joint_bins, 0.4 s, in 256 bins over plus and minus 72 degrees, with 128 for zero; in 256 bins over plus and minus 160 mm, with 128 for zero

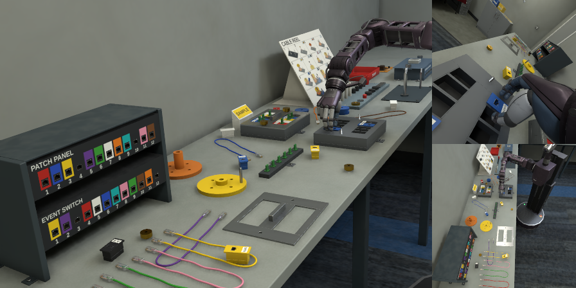R joints 107 83 -125 120 84 -34 -3, 426 -263 53, 5 3 -100, 77 63 5, 36, tips 13 15 104, 20 63 105, 6 63 105, -8 35 52, -19 34 46. Torso joints 639. Base. Camera 1199 1094 529, -26 -91 -32, -95 29 -8

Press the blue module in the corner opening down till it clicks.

129 128 129 128 129 127 128 114 128 128 128 128 128 128 127 128 128 128 128 130 129 128 129 128 128 128 128
